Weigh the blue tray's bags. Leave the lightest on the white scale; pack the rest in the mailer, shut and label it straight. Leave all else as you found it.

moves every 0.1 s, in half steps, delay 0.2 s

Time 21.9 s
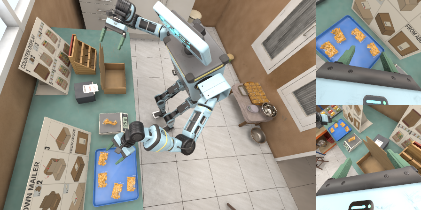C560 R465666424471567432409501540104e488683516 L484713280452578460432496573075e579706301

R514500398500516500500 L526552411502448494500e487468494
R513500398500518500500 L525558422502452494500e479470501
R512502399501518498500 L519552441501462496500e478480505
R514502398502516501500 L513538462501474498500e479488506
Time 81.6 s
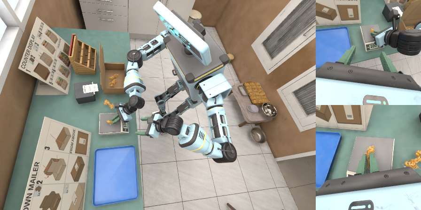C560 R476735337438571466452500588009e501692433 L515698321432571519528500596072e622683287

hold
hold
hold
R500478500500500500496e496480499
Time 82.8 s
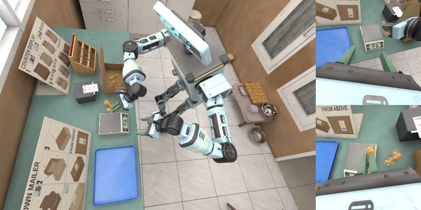C560 R475720354435570471460500591006e493684443 L515698321432571519528500596072e622683287

R493502610500518500500e470480579
R492502612501518498500e473462578
R492502612501518498500e478462578
R493502613500518500500e484474580
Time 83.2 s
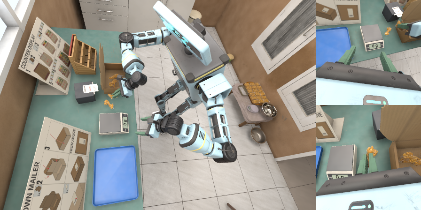C560 R473720378432570480472501596006e485683460 L515698321432571519528500596072e622682287

R493500613500518500500e489468584
R495502611501518498500e494474583
R493502610501518498500e500488582
R493504613501518498500e505498589
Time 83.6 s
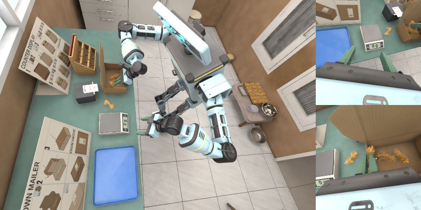C560 R471720403430570488484501599006e481676478 L515698321432571519528500596072e622683287

R492506612501518498500e511504588
R491512601500516500500e514508584
R487526582502512501500e515512574
R480542553502508501500e512518548
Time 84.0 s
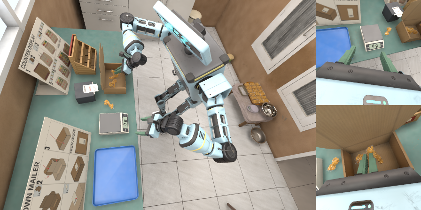C560 R470721426429571498497500600006e482674498 L515698321432571519528500596072e622682287

R476554527501506498500
R477554510
R482544503
R490524500
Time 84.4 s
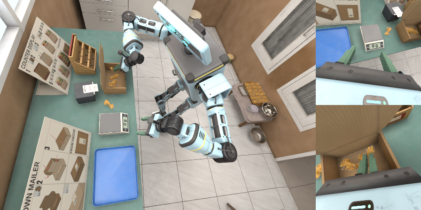C560 R465730436430571502503500600006e485678509 L515698321432571519528500596072e622682287

hold
hold
hold
hold
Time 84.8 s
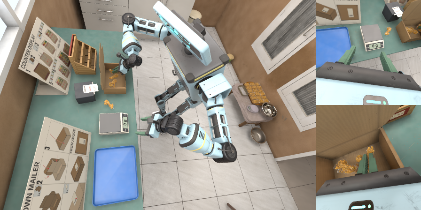C560 R463735436430571502503500600006e485681509 L515698321432571519528500596072e622682287

hold
hold
R500500500500500500539
hold
hold
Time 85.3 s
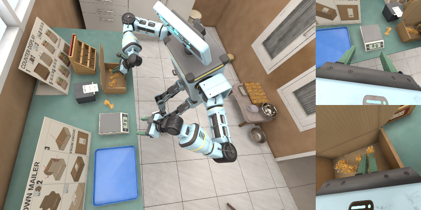C560 R463735436430571502503500600006e485681509 L515698321432571519528500596072e622682287

hold
hold
hold
hold
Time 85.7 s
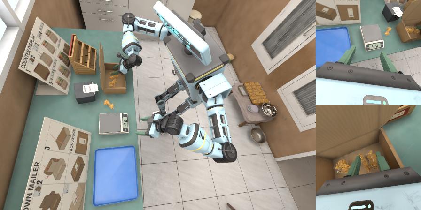C560 R463735436430571502503500600045e485681509 L515698321432571519528500596072e622682287

R504488501
R511472499
R518456500
R524446499e497470497
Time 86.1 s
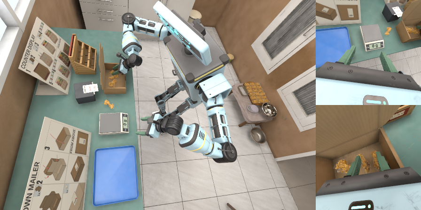C560 R464735436430571502503500600045e485681509 L515698321432571519528500596072e622682287

R521450499e497472497
R516462500e498480496
R508478499
hold
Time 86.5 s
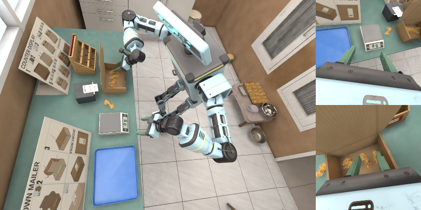C560 R468724436429571502502500600045e484676509 L515698321432571519528500596072e622683287

hold
hold
hold
hold
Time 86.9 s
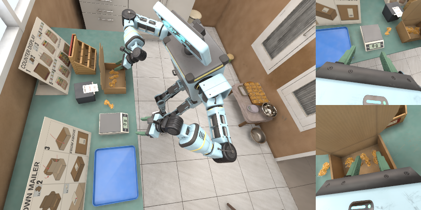C560 R469721436429571502503500600045e484674508 L515698321432571519528500596072e622683287

hold
hold
L487508513500502500500
L472518529500504500500
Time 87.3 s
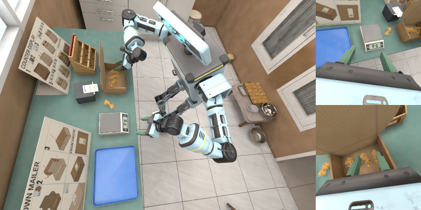C560 R469721436430571502503500600045e484674508 L515698321432571519528500596072e622683287

L457530547501508498500
L445538561500510500500
L437542568500510500500e419532511
L435542571502510501500
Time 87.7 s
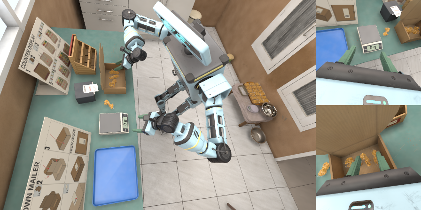C560 R469721436430571502503500600045e484674508 L509702327433571522531500595072e614686287

L435542571502510501500
L438544570500510500500
L438544570500510500500
L438544570500510500500
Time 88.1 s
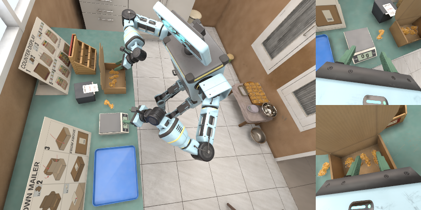C560 R469721436430571502503500600045e484674508 L495711342435571528538499592072e596694291

L436542569499510502500
L437542568499510502500
L440542567500508500500e437518546
L444538563502508501500
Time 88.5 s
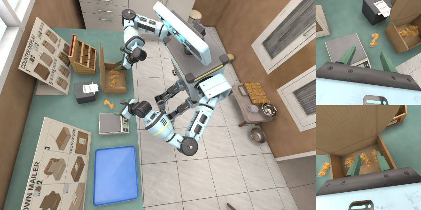C560 R469721436430571502503500600045e484674508 L481721357437571532546500589072e579701299

L454528550502508501500
L469522534
L485510516
hold
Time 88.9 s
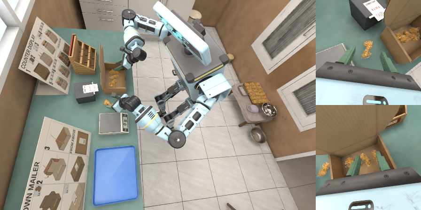C560 R469721436430571502503500600045e484674508 L470729370439571536551500586072e566705309

hold
hold
hold
hold
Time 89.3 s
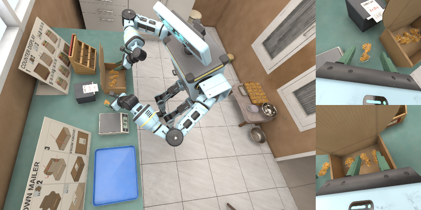C560 R469721436430571502503500600045e484674508 L467731373440571537552499586072e564706311

L492516504500500500504
L481534508
R500500500 L480546509
L484552507
L491548505
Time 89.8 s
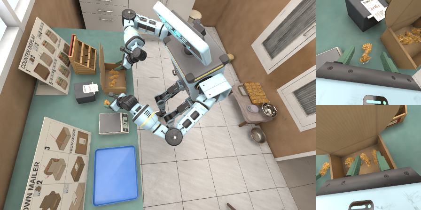C560 R469721436429571502503500600045e484674508 L465734374440571537552499585076e563707313

L496538502500498500460
L500524500500498500460
L500512500500500500460
L500504500500500500460
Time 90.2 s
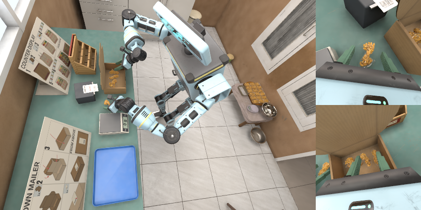C560 R469721436430571502503500600045e484674508 L463744375440571537552499586075e563712316

L500500500500500500461
hold
hold
hold
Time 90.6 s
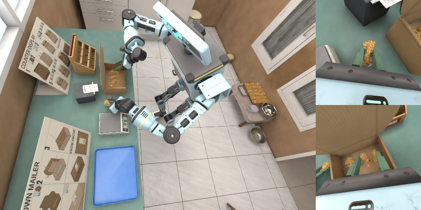C560 R469721436430571502503500600045e484674508 L463746375440571537551499586018e563712316

hold
hold
L501478498500500500496
L502454494500498500500
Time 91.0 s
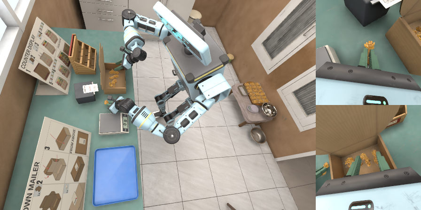C560 R469721436430571502503500600045e484674508 L463745375440571537551499586007e563712316

L503434477500494500500
L508430458500488500500
L514440429500482500500
L520458405500476500500e541472453
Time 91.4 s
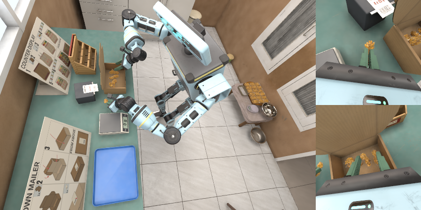C560 R469721436430571502503500600045e484674508 L463737373439571535550499587004e563709314

L524472394500472500509
L523480392500470500500
L521504411498476499509
L515524435498482499500
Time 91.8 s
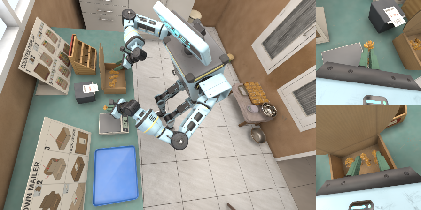C560 R469721436429571502503500600045e484674508 L468727354433570524534500594006e571703305

L506538464500490500500
L503542487
L501528498
L500510500
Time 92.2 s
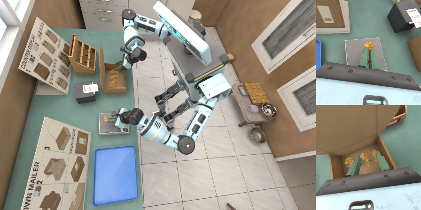C560 R469721436430571502503500600045e484674508 L471730339431571515520500598006e579704300

hold
hold
hold
L499500502500500500540
L499500502500500500540
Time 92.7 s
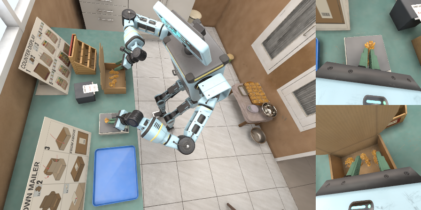C560 R469721436430571502503500600045e484674508 L471734339431571515520500598006e579706301

L500500500500500500540
L500500500500500500540
L500500500500500500529
hold
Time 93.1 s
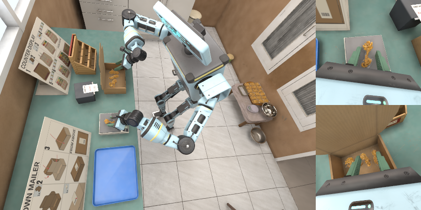C560 R469721436430571502503500600045e484674508 L471734339431571515520500598050e579706301

hold
hold
L500496500
L500484500
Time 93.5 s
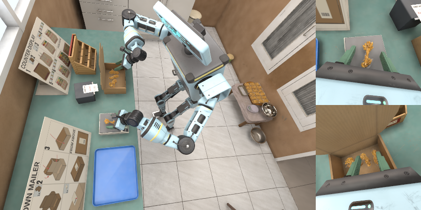C560 R469721436430571502503500600045e484674508 L471734339431571515520500598072e579706301

L500470500
L500456500
L500450500
L500456500
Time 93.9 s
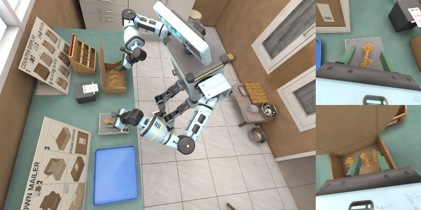C560 R469721436430571502503500600045e484674508 L471730339431571515520500598072e579705301

L500470500
L500484500
hold
hold
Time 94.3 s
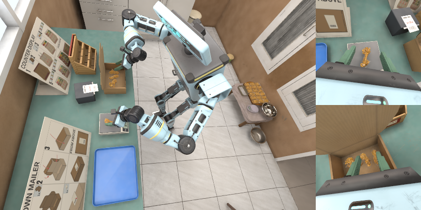C560 R469721436430571502503500600045e484674508 L471721339431571515520500598072e577701300

hold
hold
L515488507
L531474512e516484487
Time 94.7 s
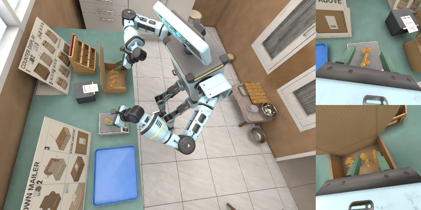C560 R469721436430571502503500600045e484674508 L471721339431571515520500598072e577701300

L550466520
L563468528
L558480527
L543492520500500500500
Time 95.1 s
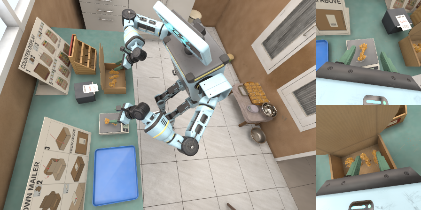C560 R469721436429571502503500600045e484674508 L477716341431571514520500598072e580698297

L522498510
L507500503
hold
hold
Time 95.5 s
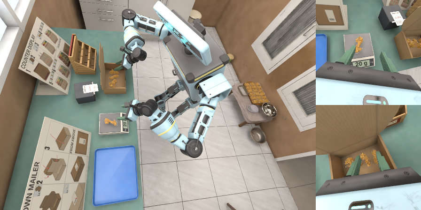C560 R469721436430571502503500600045e484674508 L487713346431571514520500598072e585698295

B498499495
B494497482
B488493465
B483490450
B479488440
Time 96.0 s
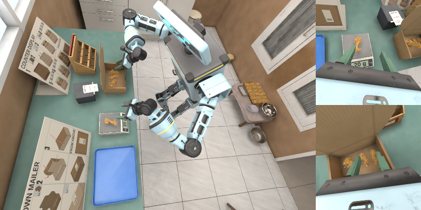C560 R470721440430571504505499600045e487674512 L486714349431571516522499597072e583698297

B479487438
B481488444
B485491456
B491495473
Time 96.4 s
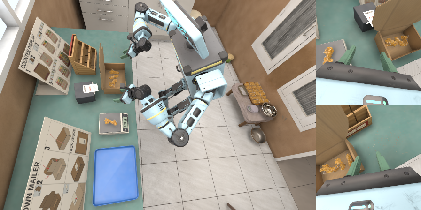C560 R477721467431571514519500598045e507674538 L480714374434571526536500593072e566698310

hold
hold
hold
hold
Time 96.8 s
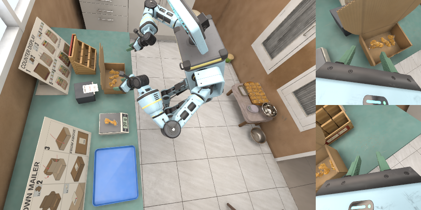C560 R486720487433571521530500595045e521674551 L478713395438571533547500588072e558698319

hold
hold
hold
R493482495504486495497 L492486499493510495497
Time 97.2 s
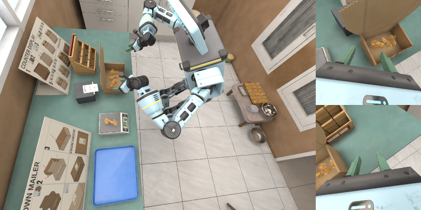C560 R485721486433571521530500595045e520674551 L477714394437571533546500589072e558698318

R489462491508470491496 L486472498485522489496
R486448487510460487500 L479460498479532487500
R485444485512454483500 L477456499477536484497
R483440484513452484500 L476452496475538483500
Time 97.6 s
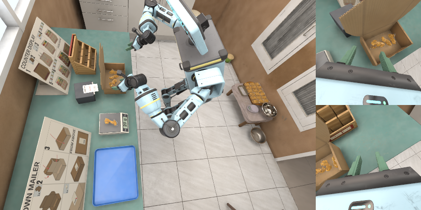C560 R484717485433573517519496598041e521671553 L476711393443575534553502585068e555694320

R483442484513450484500 L476452496475538483497
R481446483513452484500 L472458495475538483500
R479450482513452484500e507468499 L468464493477538484497
R474458478513450484500 L465470491477538484500
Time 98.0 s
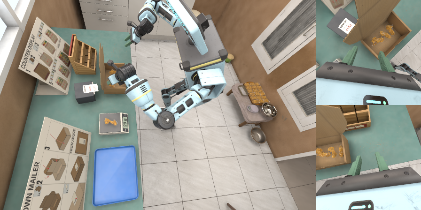C560 R481705482438579503488487598041e525664557 L471702393460586533573508568062e544683328

R471464477513452484500 L463476491475536483497
R468474478513454484500 L460482492476534485500
R468480478511456485500 L460490492478532486497
R466488477510460487500 L463496491481528488500
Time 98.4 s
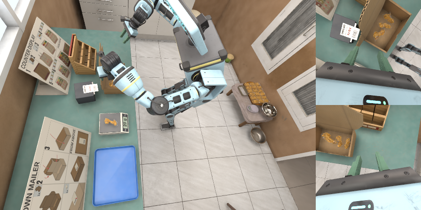C560 R476695477450586490451481585041e525659555 L464694391481595525590507543056e534671342

R466494477511462489500 L469500491484522491497
R464496476512462488500 L473502491486518492500
R457498473513458486500 L485502494491510496497
R452500471513454486500 L494500498
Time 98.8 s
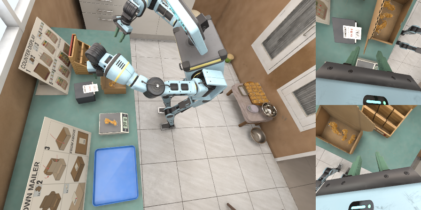C560 R468691472465592484423482561041e520658548 L455692389497599513598501519050e527662362

R449502467513452484500 L497502497499500502497
R449500467513452484500
R451500473513456486500 L498502499500500500497
R456500477512460488500
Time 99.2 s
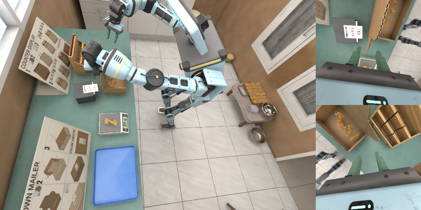C560 R458691465482597483405488530041e514657533 L453692388499600509599499514044e526659370

R461500479511464489500
R468500484508470492500
R473498486507476494500
R483498493505484498500
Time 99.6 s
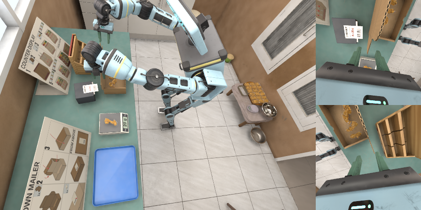C560 R448692459497599488400497498041e509656511 L453692388499600509599499514041e526659370

hold
hold
R499500502500502500500
hold
